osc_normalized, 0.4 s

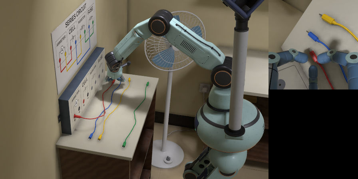R 575 -231 39, 13 -60 -79, -17 77 -61, 20, tips 0 -19 131, 15 9 131, -15 9 131. Base. Camera 86 1525 1122, 18 -82 -54, -97 -22 2

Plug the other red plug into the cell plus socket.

[0.037, 0.001, -0.044, 0.012, -0.008, -0.002, 0.67, 0.000, -0.013, 0.015, 0.028, 0.021, 0.015, -0.033, 0.020, 0.016, 0.000, 0.000, 0.000]
